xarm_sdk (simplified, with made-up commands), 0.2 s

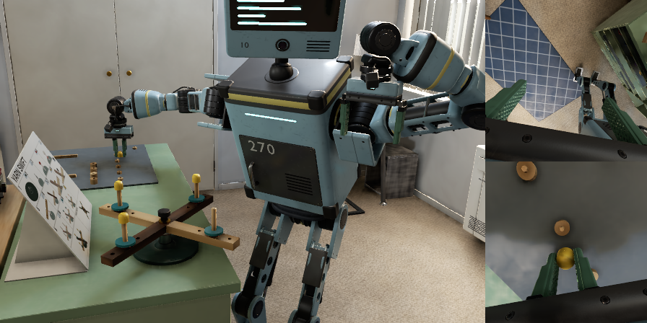R 0 -808 31, 0 0 -100, 54 -84 0, 23. L 320 350 368, 0 -1 -100, 0 -100 1, 110. Base. Camera 1351 673 643, -80 -51 -31, -54 84 1
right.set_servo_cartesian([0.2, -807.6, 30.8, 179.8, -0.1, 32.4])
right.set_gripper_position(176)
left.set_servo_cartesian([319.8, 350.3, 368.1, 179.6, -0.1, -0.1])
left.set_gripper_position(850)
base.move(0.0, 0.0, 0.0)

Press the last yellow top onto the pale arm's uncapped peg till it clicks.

right.set_servo_cartesian([7.6, -797.9, 53.8, 179.8, -0.1, 32.3])
right.set_gripper_position(92)
left.set_servo_cartesian([319.5, 351.1, 368.4, 179.6, -0.1, -0.1])
base.move(-0.1, -0.2, 0.0)
